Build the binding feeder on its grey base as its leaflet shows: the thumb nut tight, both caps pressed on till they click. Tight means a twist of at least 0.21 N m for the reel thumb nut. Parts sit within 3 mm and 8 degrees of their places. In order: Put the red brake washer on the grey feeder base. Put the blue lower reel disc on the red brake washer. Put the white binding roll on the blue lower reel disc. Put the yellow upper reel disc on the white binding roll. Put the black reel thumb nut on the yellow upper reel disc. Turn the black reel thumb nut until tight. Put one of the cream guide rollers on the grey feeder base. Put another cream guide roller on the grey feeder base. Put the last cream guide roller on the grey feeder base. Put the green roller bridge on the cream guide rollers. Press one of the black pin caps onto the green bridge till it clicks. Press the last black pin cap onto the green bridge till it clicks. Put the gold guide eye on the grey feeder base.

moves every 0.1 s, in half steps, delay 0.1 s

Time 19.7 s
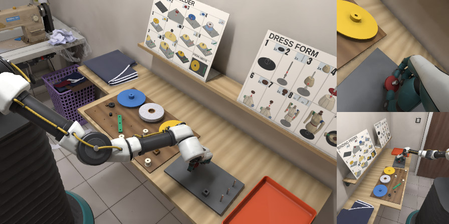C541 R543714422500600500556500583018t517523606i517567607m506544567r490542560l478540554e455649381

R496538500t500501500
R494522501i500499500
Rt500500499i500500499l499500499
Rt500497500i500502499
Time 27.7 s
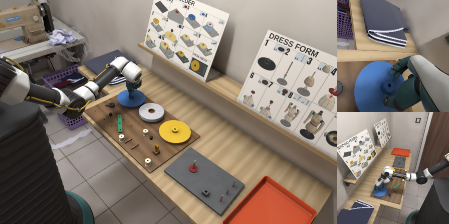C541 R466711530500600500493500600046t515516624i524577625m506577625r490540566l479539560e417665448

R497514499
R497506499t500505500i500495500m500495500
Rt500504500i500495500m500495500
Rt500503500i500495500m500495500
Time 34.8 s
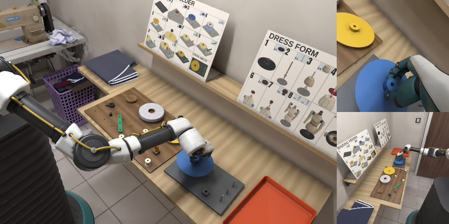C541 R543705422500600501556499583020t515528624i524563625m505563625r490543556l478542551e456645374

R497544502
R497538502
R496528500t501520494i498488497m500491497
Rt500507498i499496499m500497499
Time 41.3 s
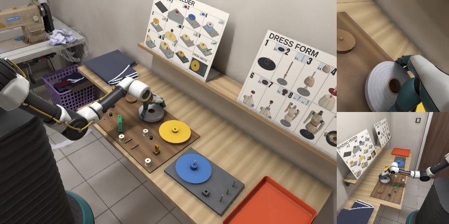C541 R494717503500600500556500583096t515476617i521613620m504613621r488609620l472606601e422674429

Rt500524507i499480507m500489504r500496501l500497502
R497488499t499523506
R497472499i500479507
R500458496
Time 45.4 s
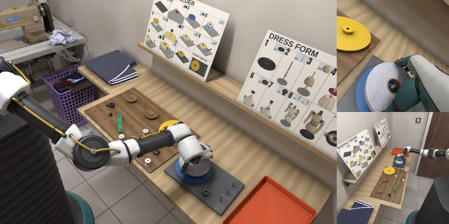C541 R542709423494599510566497575096t515478619i521613621m504611623r487608621l472603603e455647375

R497502502
R498504501
R497504499
R496504500
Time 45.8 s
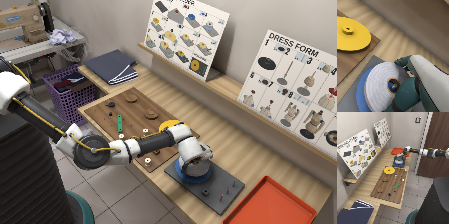C541 R542711423493599511566496575096t515478619i521613621m504611623r487608621l472603603e455647376

R496502500t497519504i498484505r501492502
R496504500
R496504500
hold
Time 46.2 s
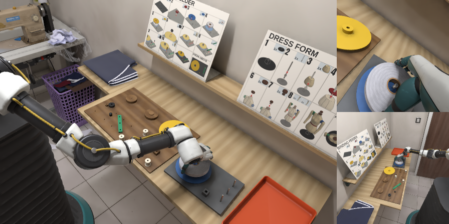C541 R542711423494599511566496575096t516479619i521613621m504611623r487608621l472603603e455648377

hold
R496496500t495518504r502491503
R496488500
hold
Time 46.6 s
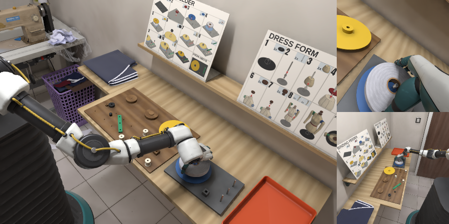C541 R542711423494599511566496575096t516479619i521613621m504612623r487608621l472603603e455648377

Rr502489503
hold
hold
hold
R497492499501500497500
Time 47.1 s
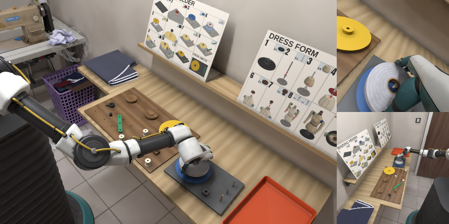C541 R542711423493599511566496575096t515479619i521613621m504612623r488608622l472603603e455647376

R496492498
R496494498
R497498499t495517504
R496502500
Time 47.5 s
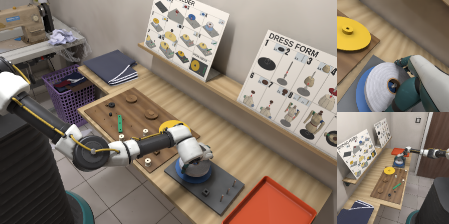C541 R542710423494599511566495575096t515479619i521613621m504612623r488608622l472603603e454647375

R497504502
R497504502
R497502502
R496500500
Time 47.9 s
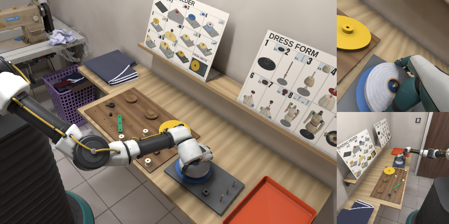C541 R542712423494599511566495575096t515478619i521613621m504611623r488607622l472603603e454648376

Ri499485505
hold
hold
R497504499
R497512499
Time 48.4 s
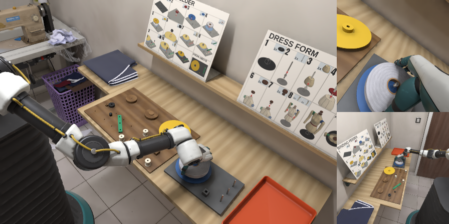C541 R542712423494599511566495575096t515478619i521613621m504611623r488607622l472603603e454648376

R497518502
R497514502t500514504i499491503m501492501r501492502
R497504502t498504502i499497502m500497501r500497501
Rt500499499i500501499m500501499r500501499l500501500
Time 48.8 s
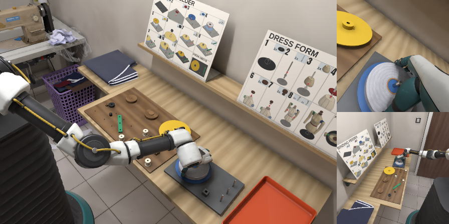C541 R542716423494599512566495575096t515478619i521613621m505611623r488608622l472603603e454649379

R496492500t499498498i500505497m500503498r500504498l500503498
Rt499497497i500509495m500505496r500504497l500506496
Rt501491492i500515488m500513490r501512492l499517486
Rt497492493i500511490m500510492
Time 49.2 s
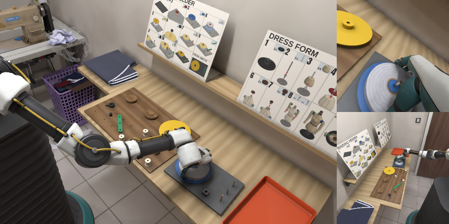C541 R542716423494599511566495575096t515475616i521616620m504614621r487611620l473604602e454649379

Rt500496497i500506494r500508494
R496496500i500499500r499506495
R496488500t502501501
R496474500r500503498
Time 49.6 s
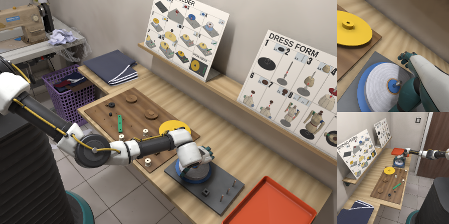C541 R542716423494599511566495575096t515468611i521627611m504624613r488622612l472617592e454649379

R496460500t500501500l499503497
R496458500i500499500
R496468500l499503497
hold
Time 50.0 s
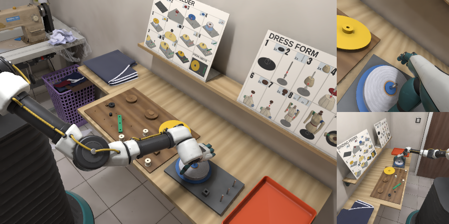C541 R542710423494599511566495575096t515469611i521624612m504624613r488625610l471618591e454647375

hold
hold
hold
Rt500502502i500498503m500499501r500498501
Rt500507506i501492507m500495504r499480506l500494506
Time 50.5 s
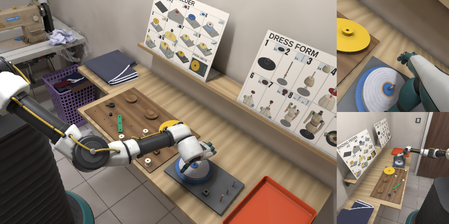C541 R542709423494599511566495575096t515469612i521624612m504624613r488625610l471620589e455646374

Rt501512509i502491508m501489509r500436497l503462517
Rt497515508i502482510m502487509r502424471l507428501
Rt501512505i502488506m502487507r503444455l507430468
Rt500507503m501492504l505461455
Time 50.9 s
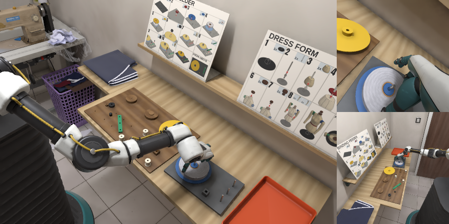C541 R542709423494599511566495575096t514483621i523609623m506612623r488551595l476561601e455646374

Rr501495482l502491472
hold
Rr500500495l500500498
R496494505t500506501i500492501m500494500l500500497
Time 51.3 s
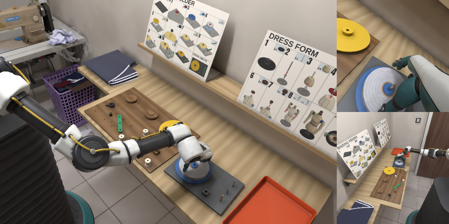C541 R542709423494599511566495575096t515488623i524606624m506607625r490540568l479539563e455646374

R488492523497502499500t500512501i500485501m500488500
R479492549496502498500t500512501i500486501m500488500
R469492580494500497500t500512500i500488500m500488500
R462490602494500497500t500512500i500488500m500488500
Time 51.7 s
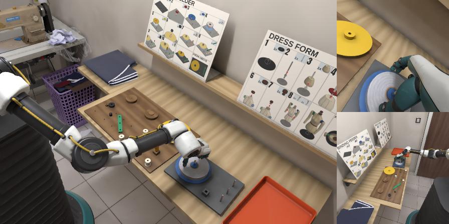C541 R540708428495599510566496575077t515500624i524591626m506594625r490540566l478539560e454648374

R457488619493500495500t500512500i500489500m500488500
R455488620493500495500t500511500i500495500m500489500
R458488621491500496500t500504500i500496500m500495500
R458488621491500496500t500503500m500496500
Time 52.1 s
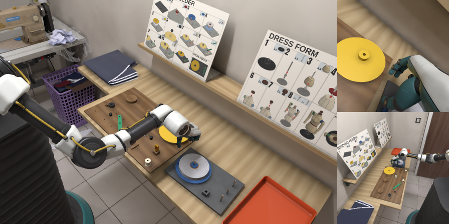C541 R532707450498600505566498575050t515514624i524579626m506580625r490540566l478539560e450657385

R458492616491500496500
R461498605494500497500t501509499i499495499m500494499r500500498l501501498
R474518568t500502500i500499500m500498500r501500500l500500499
R487534530t500499500i500501500m500501500r500500501
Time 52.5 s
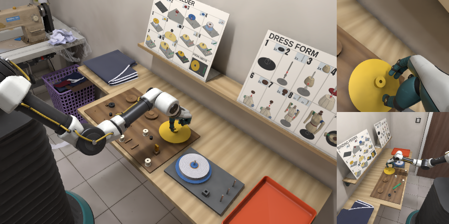C541 R524706471500600500566500575040t515519624i524575625m506575625r490540565l479539559e444665405

R497530502499500498500l500500501
R498512497
hold
hold
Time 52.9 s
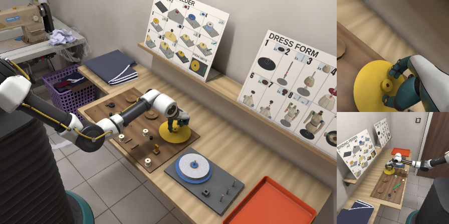C541 R524711472500600499566500575045t515516624i524577625m506577625r490540566l479539560e442666410

hold
R495508503
R495518503t500506500i500495500m500495500
R496518500
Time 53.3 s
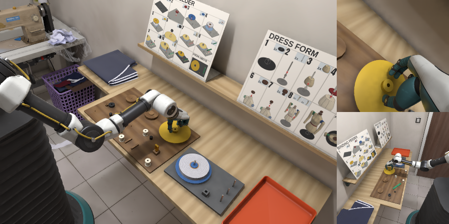C541 R523713473500600499566500575045t515516624i524577625m506577625r490540566l479539560e442666410

R497508499i500495500m500495500
Rt500504500i500495500m500495500
Rt500504500i500495500m500495500
Rt500504500i500495500m500495500
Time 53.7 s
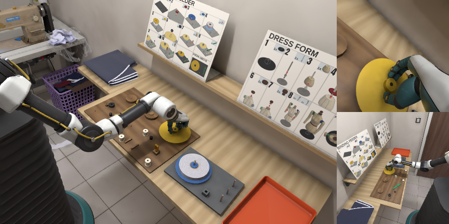C541 R523715473500600499566500575032t515523624i524570625m506570625r490540566l479539560e441667410

Rt500504500i500495500m500495500
Rt500504500i500495500m500495500
Rt500499500i500495500m500498500
Rt501510497i499496498m500496498r500500499l500500499
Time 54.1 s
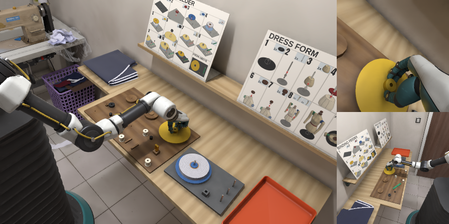C541 R523715473500600500566500575024t515526625i524565626m506565626r490540566l479539560e441667410

R497488499t502521494i498492497m500491496r500500497l501500497
R496470498t503530489i498488495m499488494
R501454493t503527491i498487496m499488495r500500497l501501497
R503450482t502527490i498486495m499487494r500500497l501500498
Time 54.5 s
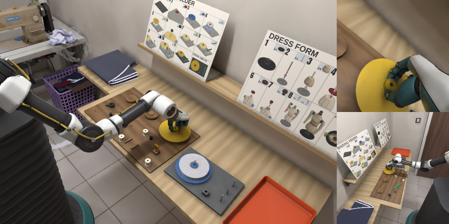C541 R523712473500600500566500575021t515528624i524564625m506564625r490540564l479539557e441667410

R510456462m500487495r500500497l500500498
R518464439r500500497l500500498
R526470416
R532472399r500501497l500501498
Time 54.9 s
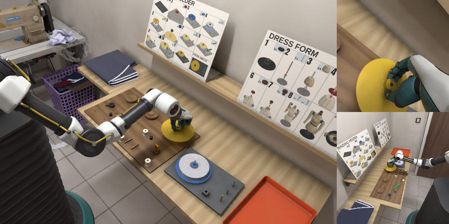C541 R527705465501600499566500575021t515528624i524564625m506565625r490540560l479540554e445665403

R536470390
R536468390
R535468388r500501498l500501498
R534470391
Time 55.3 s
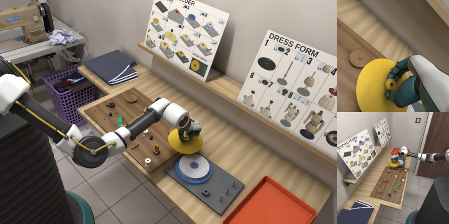C541 R534700444501600500566500575021t515528624i524564625m506565625r490541558l478541553e450657385

R534474393
R531484402i498486496r499502499
R523502427
R510522462
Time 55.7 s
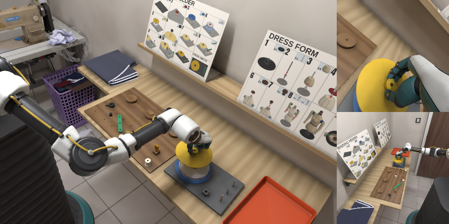C541 R541697424500600500566500575021t515528624i524564625m506565625r490542556l478542551e454644370

R500528491
hold
hold
hold
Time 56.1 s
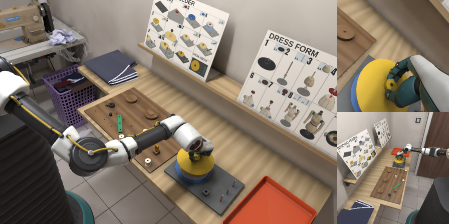C541 R542701422500600500566500575020t514529624i524563625m506565625r490543556l478542551e454644370

hold
R496498500501500497500
R495500499502500496500
R495502499502500496500
R497504499t504526490m499486493
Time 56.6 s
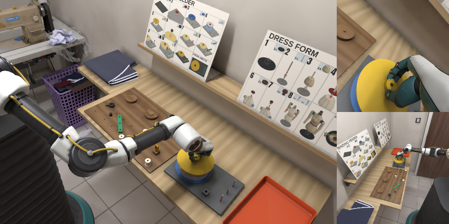C541 R542702422502600500566499575020t514529624i524563625m506565625r490543556l478542551e454644369

R498504501
R498504501
R496504500
R496504500
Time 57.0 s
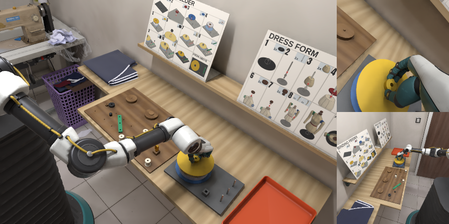C541 R542703422502600501566498575020t515528624i524563625m505565625r490543556l478542551e453645369

R496502500
hold
hold
R497510499
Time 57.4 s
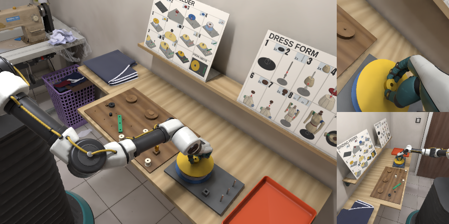C541 R542704422502600501566498575020t515528624i524563625m505565625r490543556l478542551e453645369

R497524499
R496530500
R497524502t502520494i498490497m500490496
Rt501508498i499497499m500497499
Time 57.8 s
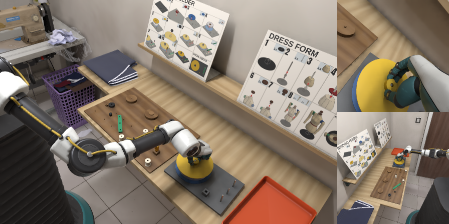C541 R542707422503600501566497575020t515528624i524563625m505564624r490543556l478542551e453647371

R500512500t500499500i500501500m500501500
Rt500497500i500503500m500503500
Rt500496500i500505500m500505500
R496494500t500489500i500514500m500512500r500498504l500499504
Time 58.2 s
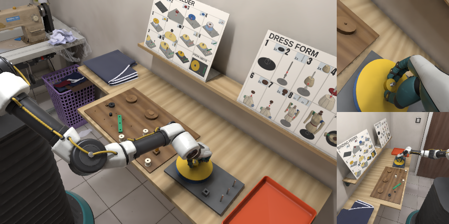C541 R542710422502600501566498575026t515525624i524566625m506567625r490543556l478542551e453649373

Ri500512500m500509500r500499504l500499503
Rt500494500i500507500m501506500r500498507l501498506
Rr500500504l501499503
R496488500r500501503l500500503
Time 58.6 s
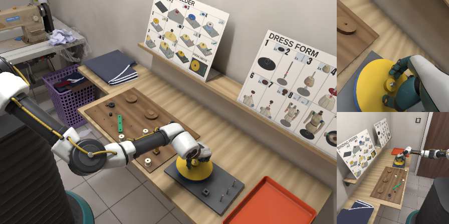C541 R542710422502600501566498575046t515516624i524578625m506577625r490541562l478540556e452649373

R496476500r500500502l500500502
R496464500r500500502
R498462501
R498470501r500499501l501500501
